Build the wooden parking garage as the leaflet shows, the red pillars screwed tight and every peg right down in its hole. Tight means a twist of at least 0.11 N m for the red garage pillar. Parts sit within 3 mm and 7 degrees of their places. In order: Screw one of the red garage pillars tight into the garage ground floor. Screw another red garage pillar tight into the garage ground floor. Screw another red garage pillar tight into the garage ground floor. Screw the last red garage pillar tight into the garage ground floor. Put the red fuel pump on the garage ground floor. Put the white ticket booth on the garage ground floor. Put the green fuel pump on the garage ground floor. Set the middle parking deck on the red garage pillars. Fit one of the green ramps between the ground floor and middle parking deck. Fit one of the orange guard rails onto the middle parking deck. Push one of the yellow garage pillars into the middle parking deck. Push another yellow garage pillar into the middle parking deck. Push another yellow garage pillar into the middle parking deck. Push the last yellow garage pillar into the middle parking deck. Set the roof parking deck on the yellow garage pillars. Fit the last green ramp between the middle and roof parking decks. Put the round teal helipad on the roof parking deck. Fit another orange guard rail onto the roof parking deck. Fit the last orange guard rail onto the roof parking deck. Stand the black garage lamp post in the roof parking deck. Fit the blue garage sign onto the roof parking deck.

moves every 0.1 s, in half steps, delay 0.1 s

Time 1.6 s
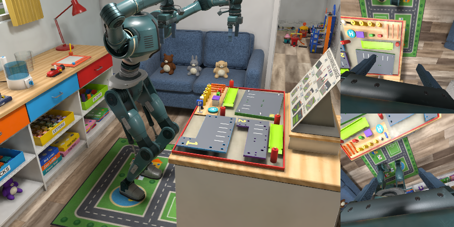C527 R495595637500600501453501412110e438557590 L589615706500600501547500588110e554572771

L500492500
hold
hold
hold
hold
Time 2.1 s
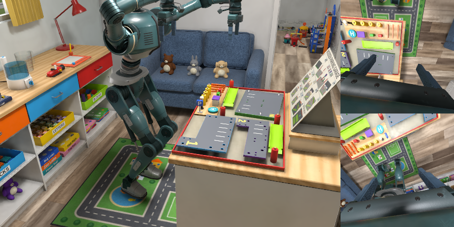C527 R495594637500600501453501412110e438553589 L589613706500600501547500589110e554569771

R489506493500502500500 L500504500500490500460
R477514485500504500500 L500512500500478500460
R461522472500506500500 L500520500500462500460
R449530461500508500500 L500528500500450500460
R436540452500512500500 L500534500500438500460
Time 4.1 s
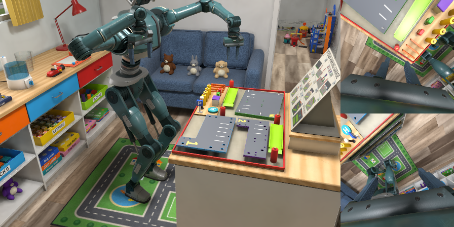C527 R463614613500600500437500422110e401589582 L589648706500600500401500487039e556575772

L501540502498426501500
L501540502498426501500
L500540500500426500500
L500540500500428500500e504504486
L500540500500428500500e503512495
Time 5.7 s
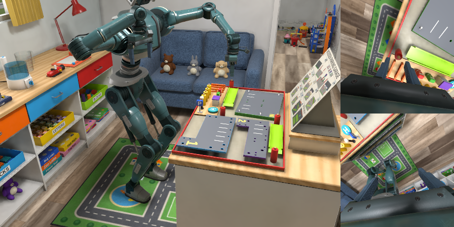C527 R463614613500600500437500422110e401589582 L589671707500600500486500401039e559586769

Le501546517
Le500546516
Le500548516
Re502500499 Le497548513
Le495550512
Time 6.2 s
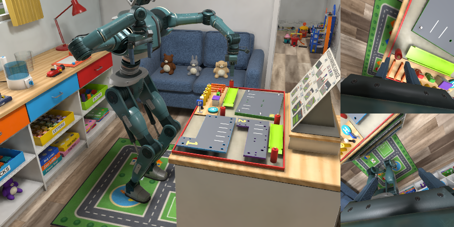C527 R463614613500600500437500422110e401589582 L590671707500600500486500401039e559596772

Le495546507
Le494546505
Le493546504
Le493542501
Le493534501
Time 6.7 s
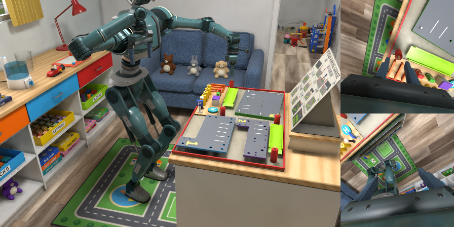C527 R463614613500600500437500422110e401589582 L590671707500600500486500401039e557610774

hold
hold
L499502498
L499512496
L501524494
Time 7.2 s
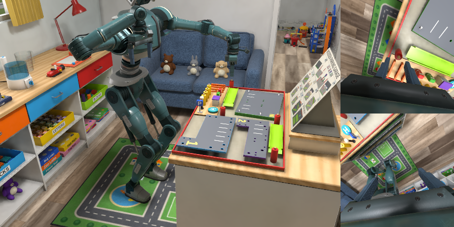C527 R463614613500600500437500422110e401589582 L589672707500600500486500401039e557613774

L501538494
L501546494
L500550497
L502548499497500500500
L502540499
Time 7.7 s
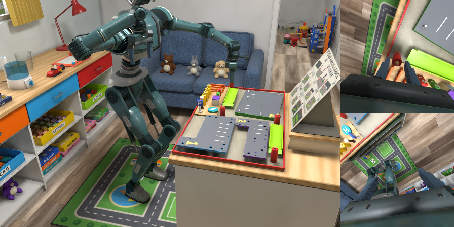C527 R463614613500600500437500422110e401589582 L590683706500600500486500401039e556617772

L500530500
hold
L500504500
hold
L500500500500500500492
hold
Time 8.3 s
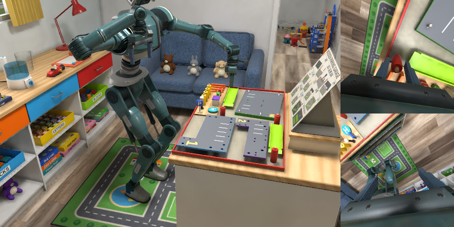C527 R463614613500600500437500422110e401589582 L590688705500600499486499401039e556619771

hold
L500500500500500500492
hold
L500500500500500500492
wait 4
L500484500
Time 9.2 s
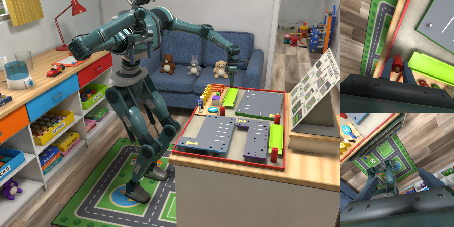C527 R463614613500600500437500422110e401589582 L590688706500600499486499401026e556619771

L502468499500498500500
L510452494500492500500
L520448486500484500500
L536452475501468502500
L552464462501454502500
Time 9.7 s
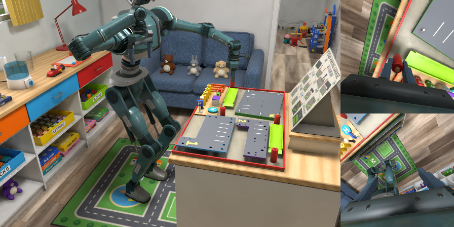C527 R463614613500600500437500422110e401589582 L592679704500600499492499400026e557616771

L567480452500442500500
L576494447500438497500
L571502451499442498500
L558506460499450498500
L535516476500468497500
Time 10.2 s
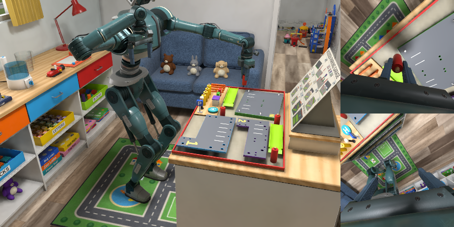C527 R463614613500600500437500422110e401589582 L608674692499600500540500408026e559614749

L517522489500486497500
R500500500 L506518498
L502508499500500500500
L500502500
hold
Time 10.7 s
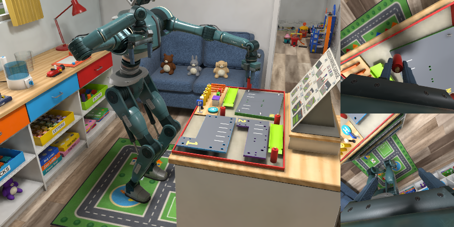C527 R463614613500600500437500422110e401589582 L613678689500600500553500415026e558614739

hold
L500504503
L498508504
L500514503
L500518500
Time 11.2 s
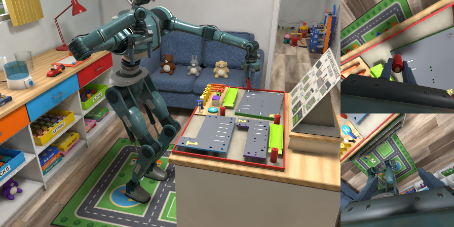C527 R463614613500600500437500422110e401589582 L613679690500600500553500415026e558614740

L499522498
L500522500
L500516500
L498512501
hold
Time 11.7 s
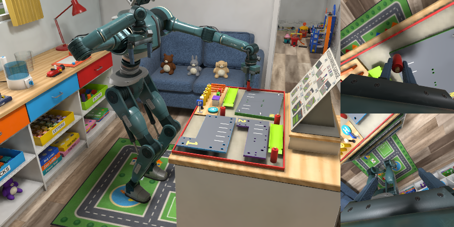C527 R462614613500600500437500422110e401589582 L613683689500600500553500415026e557616738

L500510503
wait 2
L500504500500546500500
L498506501502590499500
L498506501502610499500
L500506503500612500500
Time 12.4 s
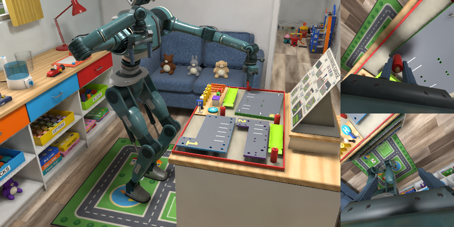C527 R463614613500600500437500422110e401589582 L613683689501600500515500401026e557616738

L498506501500612500500
L498506501500612500500
L498506501500612500500
L498506501502614499500
L498506501502614499500
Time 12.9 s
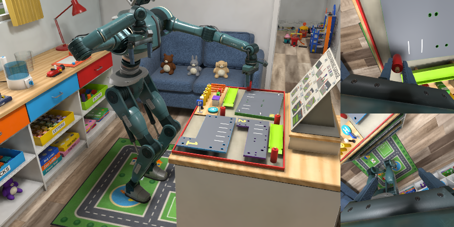C527 R463614613500600500437500422110e401589582 L613683689500600500424500435026e557615738

L498506501500612500500
L498506501500612500500
L498506501502612499500
L498506501502612499500
L498506501502614499500
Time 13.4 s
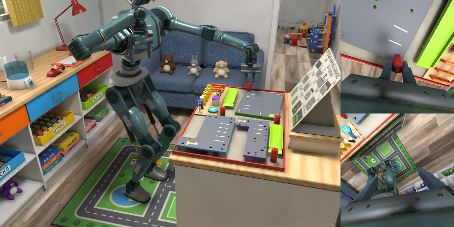C527 R463614613500600500437500422110e401589582 L613683689500600500408500540026e557614738

L498506501502614499500
L498506501502612499500
L498506501502612499500
L498506501502612499500
L498506501502612499500
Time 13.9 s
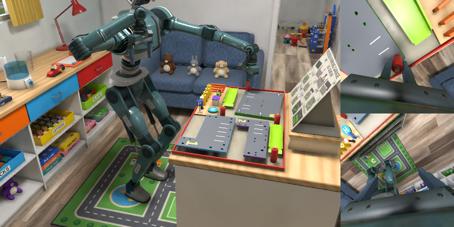C527 R463614613500600500437500422110e401589582 L613683689500600500476500597026e557614738

L498506501500606500500
L498506501501568502500
hold
L497506503500506500500
hold
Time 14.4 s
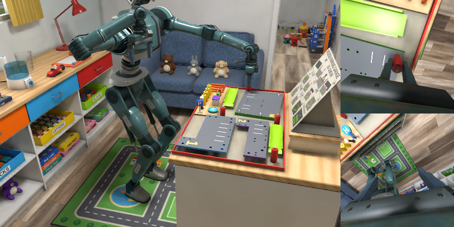C527 R463614613500600500437500422110e401589582 L613683689500600500535500594026e557613737

hold
L500500500500500500500
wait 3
L500500500500500500510
hold
hold
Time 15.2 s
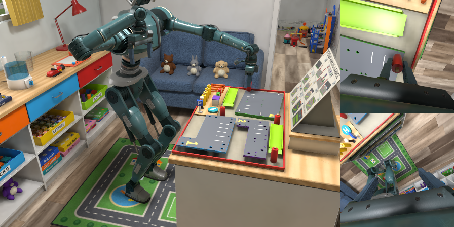C527 R463614613500600500437500422110e401589582 L613683689500600500536500593032e558613738

hold
L500500500500496500500
L498502501501464502500
L498506501501422502500
L498506501498398501500
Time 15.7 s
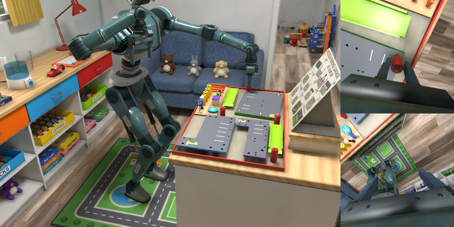C527 R463614613500600500437500422110e401589582 L613683689500600501518499598036e557613738

L500502500498392501500
L501500502498390501500
L499500498500388500500
L500500500500390500500
L500500500498390501500
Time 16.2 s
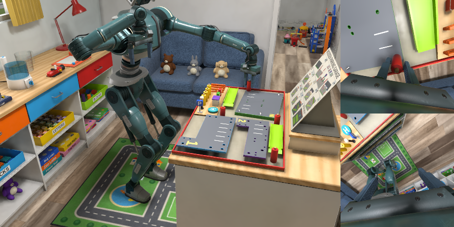C527 R463614613500600500437500422110e401589582 L613684689500600500427500569036e557614738

L500500500498390501500
L500500500500390500500
L500500500500390500500
L500500500498390501500
L500500500498390501500
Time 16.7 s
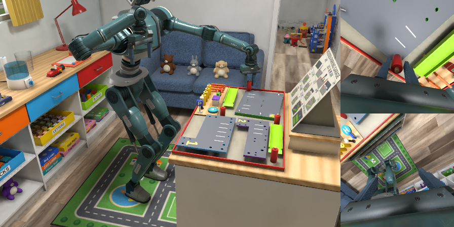C527 R463614613500600500437500422110e401589582 L613684690500600500403500476036e557614738

L500500500500390500500
L500500500500390500500
L500500500498390501500
L501500502498390501500
L501500502500390500500
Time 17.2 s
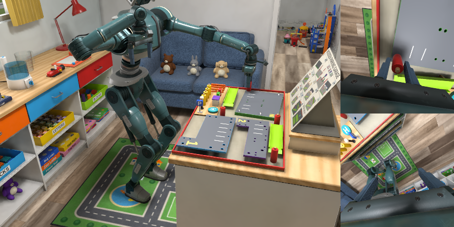C527 R463614613500600500437500422110e401589582 L613684689500600499468499405036e557615739

L500500500501390502500
L499500498498390501500
L499500498498390501500
L500500500498390501500
L500500500500390500500
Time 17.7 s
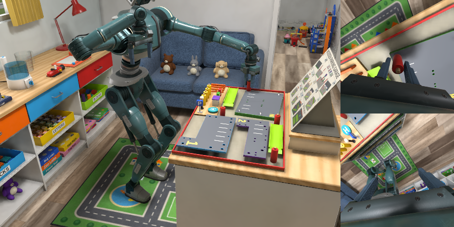C527 R463614613500600500437500422110e401589582 L613684689500600500571499429036e557615739

L500500500501390502500
L500500500500390503500
L500500500498392501492
L500500500500426500500
L500500500500468500492
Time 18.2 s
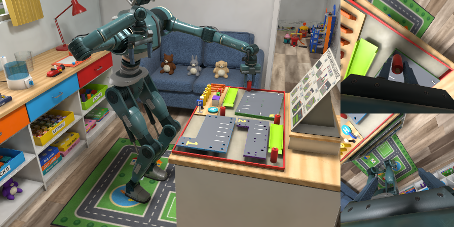C527 R463614613500600500437500422110e401589582 L613684690500600500600500509028e557616738

L500500500
L500500500500500500492
hold
L500500500500504500500
L500500500500538500500
L500500500500580500500
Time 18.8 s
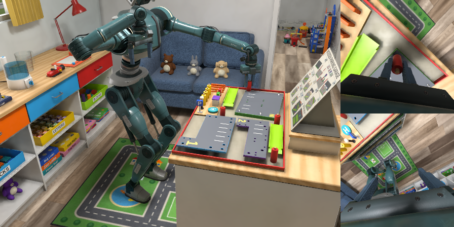C527 R463614613500600500437500422110e401589582 L613684690500600500599500512026e557616738

L500500500502604499500
L500500500502608499500
L497500500502610499500
L497500500500610497500
L497500500499610498500
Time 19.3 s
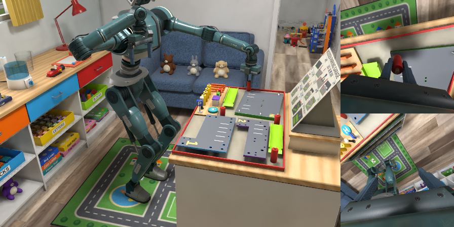C527 R463614613500600500437500422110e401589582 L613684690500600500560500420026e557615738

L500500500500610500500
L500500500500610500500
L498500501500610500500
L498500501500610497500
L498500501499610498500
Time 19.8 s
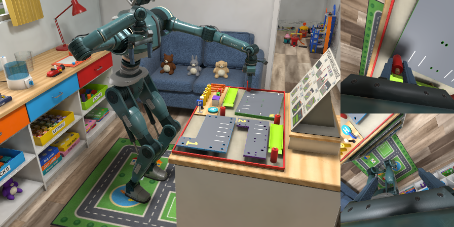C527 R463614613500600500437500422110e401589582 L613684689500600500474500403026e557615738

L498500501500610500500
L498500501502610499500
L500500503502612499500
L500500503502612499500
L500500503502610499500
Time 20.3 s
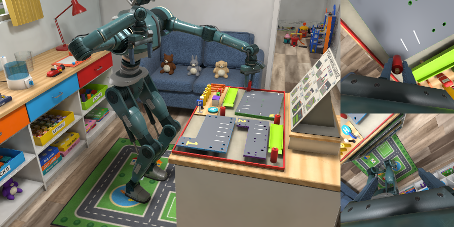C527 R463614613500600500437500422110e401589582 L613684689500600499402500480026e557614738

L500500503502608499500
L501500504502610499500
L501498504502610499500
L501498504502610499500
L503498503500610497500
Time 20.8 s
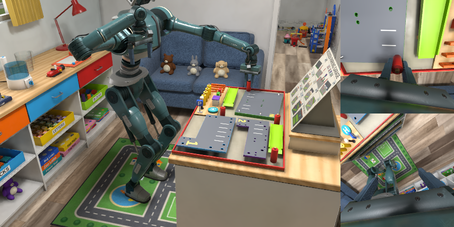C527 R463614613500600500437500422110e401589582 L613684689499600500424499565026e557614737

L503498503500610497500
L503498503500610497500
L503498503500610497500
L503498503500608497500
L501498502502574499500
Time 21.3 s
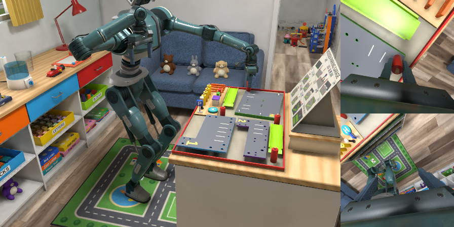C527 R463614613500600500437500422110e401589582 L613684689499600500523500597026e558613738

L503498500502532499500
hold
hold
L501498502500498500510
hold
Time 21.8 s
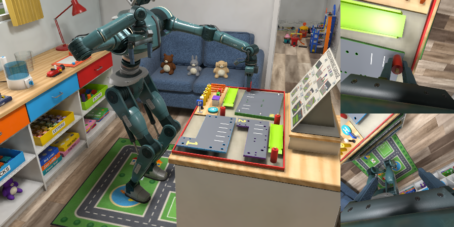C527 R463614613500600500437500422110e401589582 L613684689499600501537500593026e557613737

hold
hold
L500500497500498500500
L502500499500464500500
L500500500500420500500
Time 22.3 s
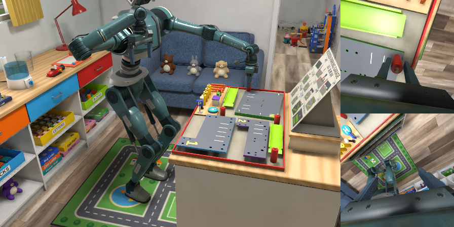C527 R463614613500600500437500422110e401589582 L613684689499600500533500594036e557613737

L498500501500396500500
L498502501500392500500
L500500500498390501500
L500500500498390501500
L500500500500388500500
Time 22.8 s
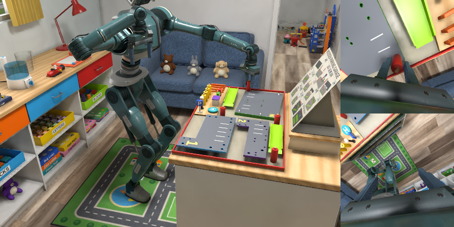C527 R463614613500600500437500422110e401589582 L613684690499600500443500582036e557613738

L499500498500390500500
L499500498498390501500
L500500500498390501500
L501502502500388500500
L501500502500390500500
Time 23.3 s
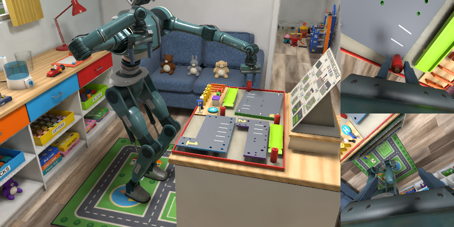C527 R463614613500600500437500422110e401589582 L613684689500600499400499496036e558614738

L500500500500390500500
L500500500498388501500
L500500500498390501500e498510501
L500500500500390500500
L500500500500390500500
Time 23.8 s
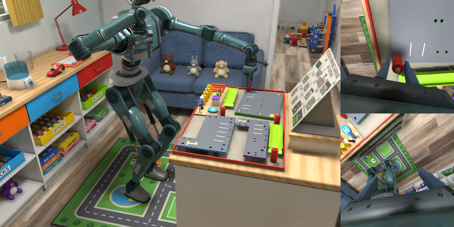C527 R463614613500600500437500422110e401589582 L613684690500600499450499413036e557615739

L502500499498390501500
L500500500498390501500
L500500500501388502500
L500500500501390502500
L500500500498390501500
